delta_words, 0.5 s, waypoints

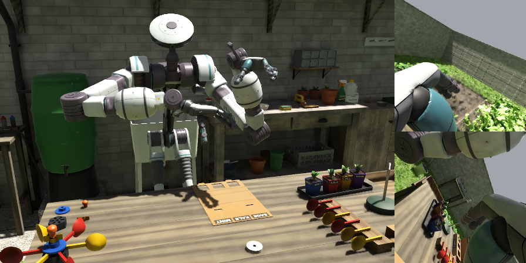R 93 403 1375, 45 76 -47, 89 -33 32, 119, tips 21 -14 152, 30 130 154, 6 130 154. L 231 156 1324, -25 49 -84, -90 21 39, 119, tips 21 13 152, 30 -130 154, 6 -130 154. Base. Camera 1502, 0 28 96, 100 1 0

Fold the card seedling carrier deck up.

R left 21 down 50 away 31 tipaway 6 cw 3 tipleft 17t500500500i500500500m500500500 L down 1 tipaway 0 B500500500
